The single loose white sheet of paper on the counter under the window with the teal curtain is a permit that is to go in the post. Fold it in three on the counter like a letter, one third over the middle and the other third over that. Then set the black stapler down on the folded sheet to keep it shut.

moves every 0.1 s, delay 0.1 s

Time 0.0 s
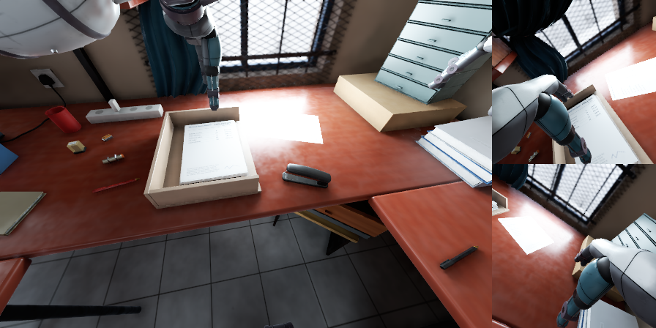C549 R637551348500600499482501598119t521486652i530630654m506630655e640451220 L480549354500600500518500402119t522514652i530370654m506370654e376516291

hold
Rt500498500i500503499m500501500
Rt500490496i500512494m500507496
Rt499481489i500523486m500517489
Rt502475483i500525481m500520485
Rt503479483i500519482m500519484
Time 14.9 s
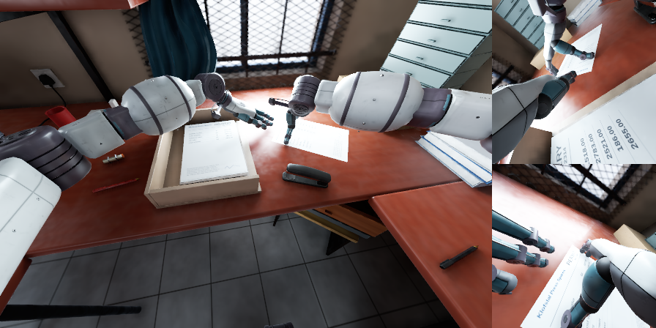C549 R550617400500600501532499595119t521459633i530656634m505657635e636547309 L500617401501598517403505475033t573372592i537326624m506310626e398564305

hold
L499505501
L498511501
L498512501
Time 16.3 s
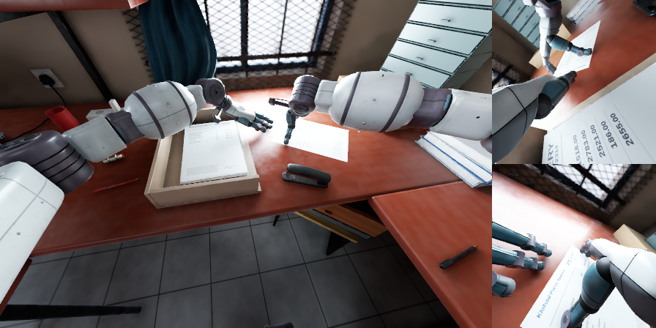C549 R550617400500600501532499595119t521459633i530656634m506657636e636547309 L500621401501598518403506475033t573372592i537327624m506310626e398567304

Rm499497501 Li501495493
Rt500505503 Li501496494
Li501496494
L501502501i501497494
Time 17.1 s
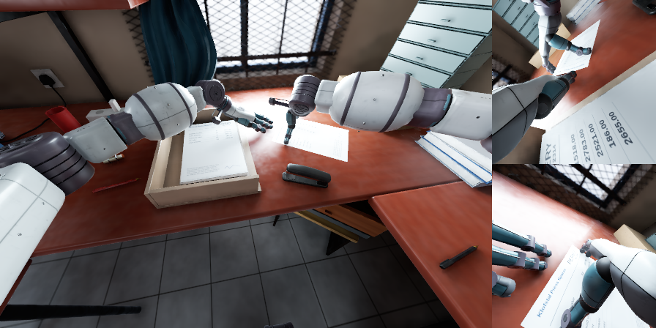C549 R550617400500600501532499595119t521460633i530656634m506657635e636547309 L500622401501598518403506475035t573372592i537323620m506310626e398567304

Li501498495
Li500501502
L500502501
Rm500496502 L500503501i499503505
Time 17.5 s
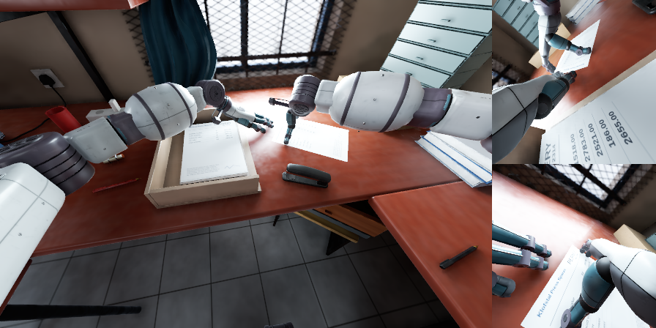C549 R550617400500600501532499595119t521460633i530656634m506657635e637547309 L500623401501598518403506475036t573372592i538321616m506310625e398567304

L500504501
Rt500502502 Lm500501501
hold
hold
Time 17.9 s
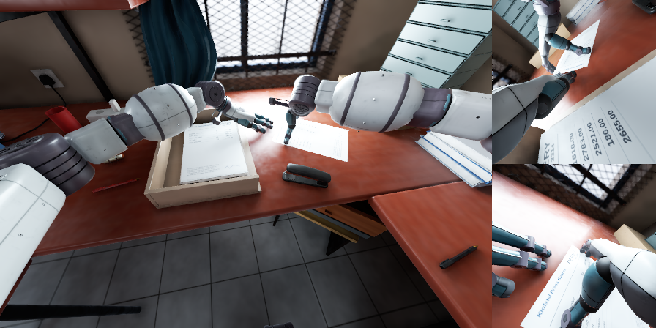C549 R550617400500600501532499595119t521460633i530656634m506657635e637547309 L500623401502598519403507475036t573372592i538322618m506310625e398568304

Lm500501502
R501506500t500504503i500498502m500496503 Li500501502
R501505500t500505506i500495504m500495505 Lm500502502
R501504500i500495505 Lm500500499
Rt500505506i500495504m500494505 Li500501501m500500499
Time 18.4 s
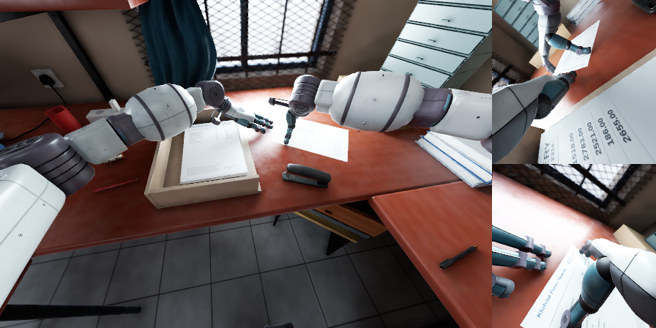C549 R550617400500600501532499595119t522460634i530653637m506657637e637547309 L500623401502598519403507475036t573372592i538322619m506310625e398568304

Rt500507506i500496504m500492505 Li500501501m500502502
R501505500
Rt500507505
R500506500
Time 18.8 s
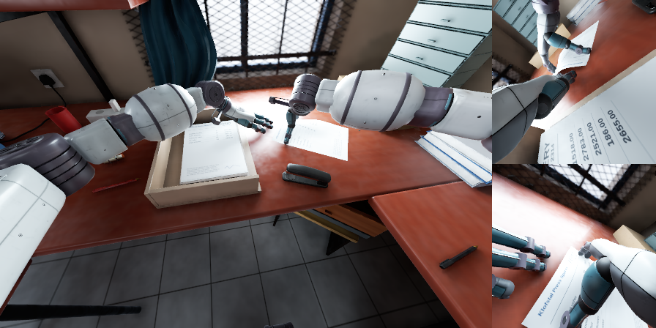C549 R550616400500600501532499595119t522461637i530649641m506654640e637547309 L500623401502598518403507475035t573372592i538322619m506310625e398568304

Rt500504502i500496502m500496502
Rt500508504i500494503m500494502 Lm501502503
Rt500511506i500491504m500493502
hold
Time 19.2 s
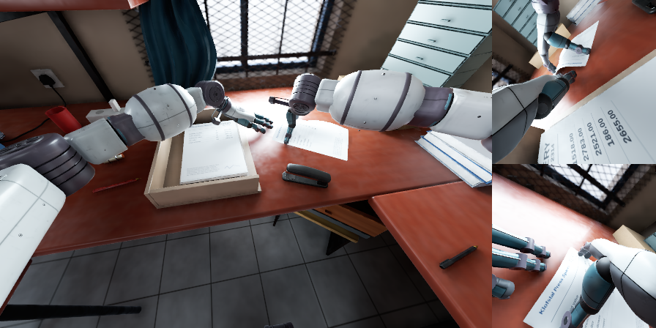C549 R550616400500600502532499595119t521463638i529647642m506652640e637547309 L500623401502598519403507475035t573372592i538322619m506310626e398568304

hold
hold
Rt501507504m500497502 Li499502501
Rt501507504i500495503m500496502
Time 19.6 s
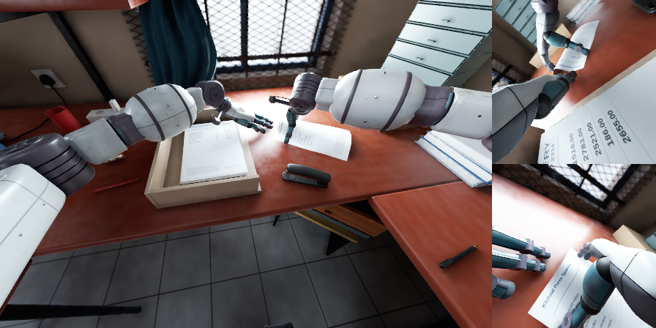C549 R550615400500600501532499595119t521467641i529644644m506649641e637547309 L500623401502598519403507475035t573372592i538322619m506310626e398568304

Rt501508504
Rt500507503m500496502 L500503501i500501501m500502501
Rt500505502i500497502m500497502
Rt500503501i500498501m500498502 Li501500501
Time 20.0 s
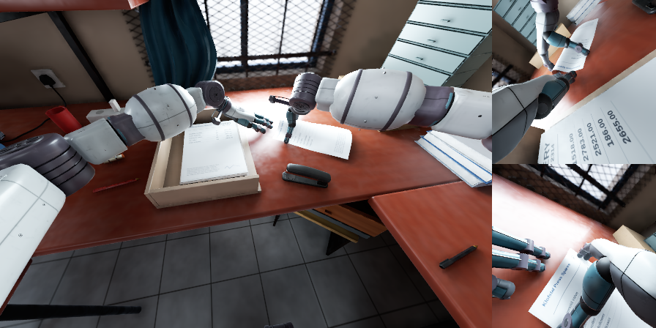C549 R550615400500600501532499595119t521469641i529643645m506647642e637547309 L500623401502598519403507475034t573372592i537323619m506311626e398568304

Rt500502501 Lm501502503
Rt500501501i501499501 Li501501502m501501502
hold
hold
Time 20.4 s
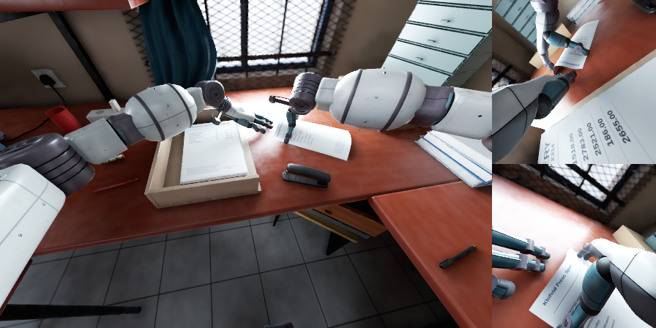C549 R550615400500600501532499595119t521469642i529643645m506648643e637547309 L500623401502598519403507475035t573372592i537323620m506311626e398568304

Rm500497502
hold
hold
hold
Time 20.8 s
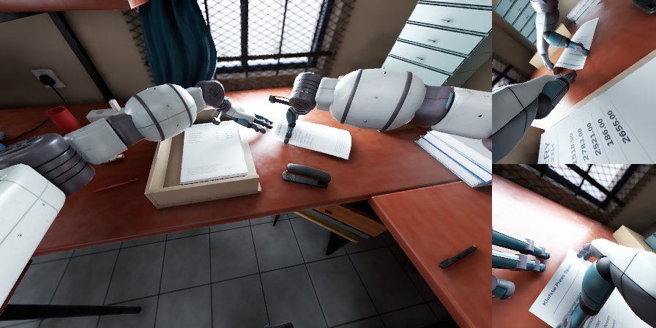C549 R550615400500600501532499595119t521469642i530643645m506648643e637547309 L500623401502598519403507475035t573372592i537323620m506311626e398568304

hold
Rt500500499 Li501501501
hold
hold
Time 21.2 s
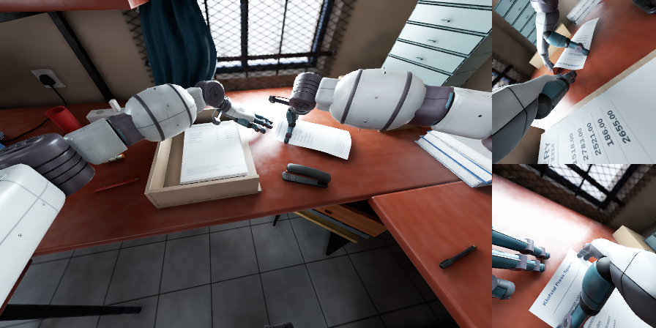C549 R550615400500600502532499595119t521469642i530643645m506647643e637547309 L500623401502598519403507475035t573372592i538323620m506311626e398568304

Lm500501501
hold
hold
hold
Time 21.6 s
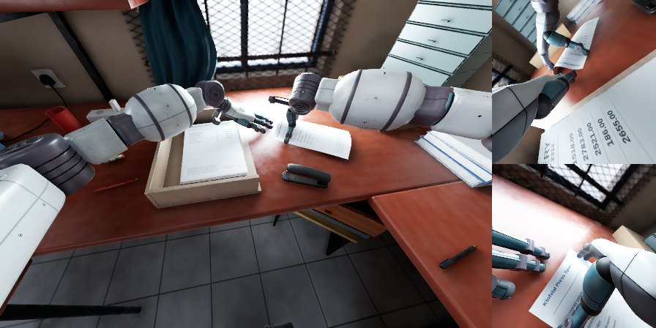C549 R550615400500600502532498595119t521469641i530642645m506647644e637547309 L500623401502598519403507475035t573372592i538323620m506311626e398568304

Li501501501
Lm500500501
Li501501500
hold
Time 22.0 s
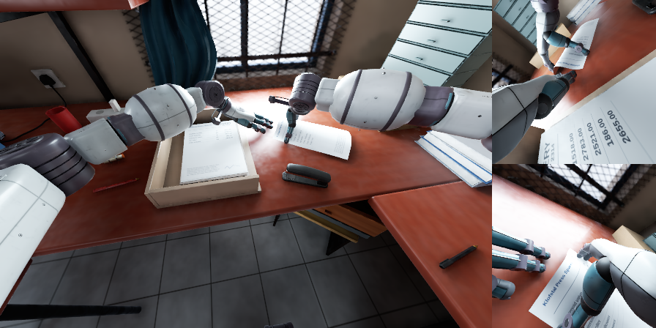C549 R550615400500600502532498595119t520469641i530642645m506647644e637547309 L500623401502598519403507475035t573372592i538323620m506310626e398568304

Lm500503503
Lm500504504
Li500500501m500503503
L500503501m500500499
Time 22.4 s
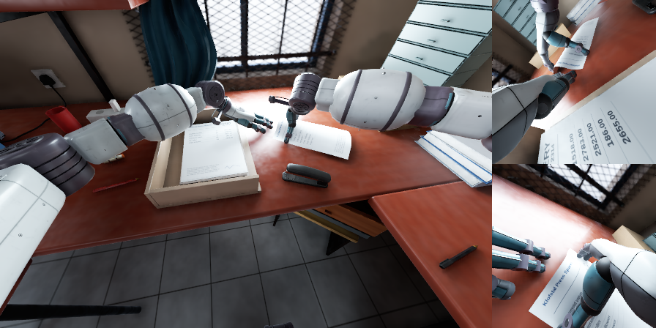C549 R550615400500600502532498595119t520469641i530642645m506647644e637547309 L500623401502598519403507475035t573372592i538323619m506311626e398568304

Lm501500500
Li500501502
Lm501501501
hold
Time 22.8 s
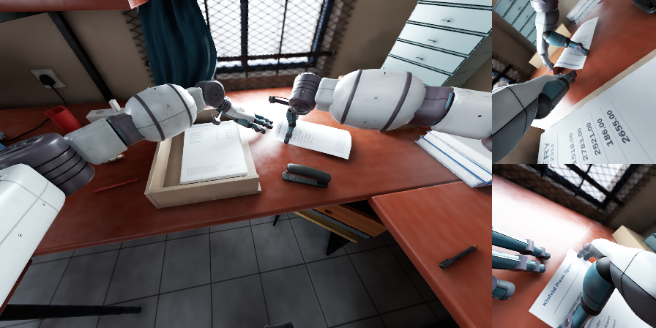C549 R550615400500600502532498595119t520469641i530642645m506647644e637547309 L500623401502598519403507475036t573372592i538322619m506310625e398568304

Li499500500
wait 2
Li500500499
hold
Li500502501m500501502
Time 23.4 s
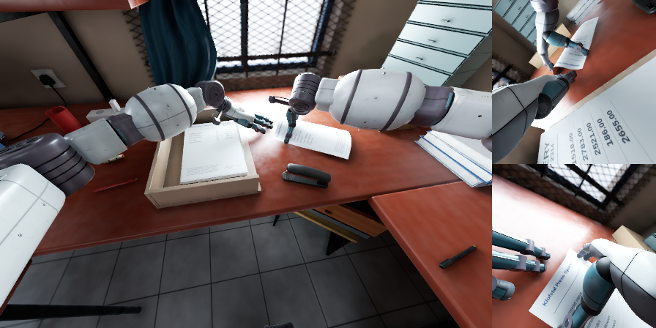C549 R550615400500600502532498595119t520469641i530642645m506647644e637547309 L500623401502598518403506475036t573372592i537322619m506310625e398568304

Li500503502
Li500503503m500502502
Li500503503m501501501
Li501502503m501501501
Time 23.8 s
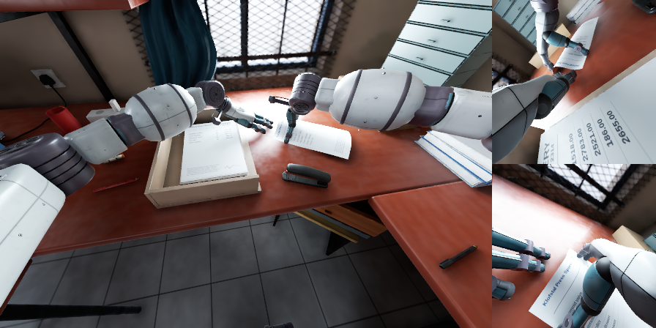C549 R550615400500600502532498595119t520469641i530642645m506647644e637547309 L500623401502598519403506475035t573372592i537324619m506310626e398568304

Lm501502502
Li501502503
hold
Lm500501501
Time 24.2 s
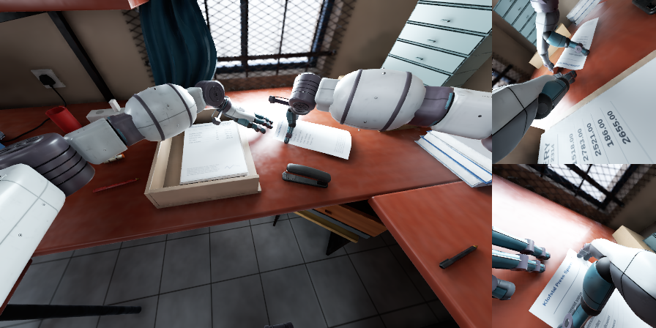C549 R550615400500600502532498595119t520469641i530642645m506647644e637547309 L500623401502598519403507475034t573372592i537324620m507311626e398568304

Li501501501
hold
hold
hold
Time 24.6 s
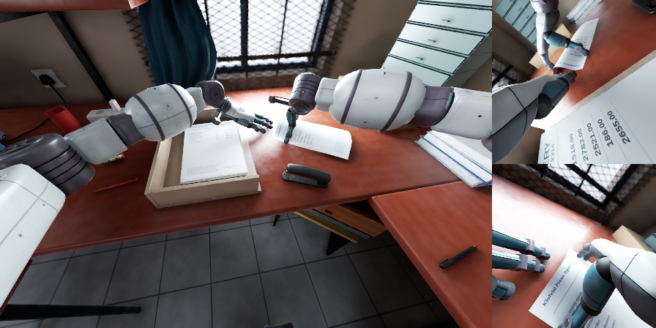C549 R550615400500600502532498595119t520469641i530642645m506647644e637547309 L500623401502598519403507475034t573372592i538324620m507311626e398568304

hold
Li500501502
hold
Li500500501
hold
Li501500499m499500501
Li501500501
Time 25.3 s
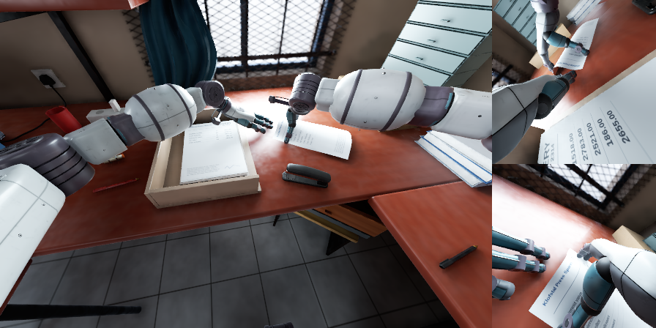C549 R550615400500600502532498595119t520469641i530642645m506647644e637547309 L500623401502598519403507475035t573372592i537322620m507311626e398568304

Li501500499
Li500501502
Lm500502502
Li500502502
